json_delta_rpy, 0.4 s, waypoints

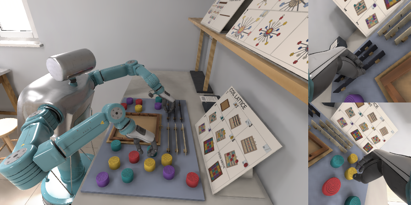R 613 -294 100, 0 0 -100, 100 3 0, 16, tips 15 32 125, 21 62 125, 4 63 125. L 699 120 34, 0 0 -100, -100 -3 0, 0, tips 16 -39 124, 21 -53 125, 4 -53 124. Base. Camera 690 -771 616, -8 86 -51, 100 10 1

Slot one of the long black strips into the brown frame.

{"right": {"grip": 0.17, "thumb": {"thumb_x": 0.0, "thumb_y": -0.1, "thumb_z": 0.0}, "index": {"index_x": 0.0, "index_y": 0.2, "index_z": 0.1}, "middle": {"middle_x": 0.0, "middle_y": 0.2, "middle_z": 0.1}}, "left": {"position": {"x": -6.1, "y": -6.1, "z": 37.1}, "thumb": {"thumb_x": -0.9, "thumb_y": -9.8, "thumb_z": -2.9}, "index": {"index_x": -0.3, "index_y": 5.4, "index_z": -1.9}, "middle": {"middle_x": 0.9, "middle_y": 4.7, "middle_z": -2.9}}}
